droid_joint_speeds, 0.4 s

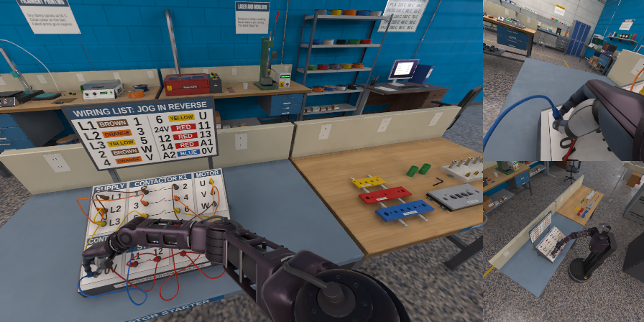R joints 52 11 -62 59 73 -34 1, 593 93 92, -6 46 -89, 83 52 21, 1, tips 12 30 104, 13 49 106, 6 38 52, -8 36 47, -18 35 43. Torso joints 780. Base. Head -43 35. Camera 111 -61 668, 60 -56 -57, -69 -73 0

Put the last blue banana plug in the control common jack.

[0.00, 0.00, 0.00, 0.00, 0.00, 0.00, 0.00, 1.00, 0.000, 0.000, 0.000, 0.000, 0.000, 0.000, 0.000, 0.000, 0.000, 0.000, 0.000, 0.000, 0.000, 0.000, 0.000, 0.000, 0.000, 0.000, 0.000, 0.00, 0.00]
